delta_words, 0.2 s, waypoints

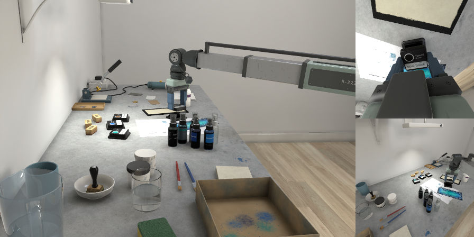R 8 406 1459, 0 100 0, 73 0 68, 64. Camera 468, 1 31 95, 100 -3 0

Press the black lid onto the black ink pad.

R down 20 tipaway 0 close 10
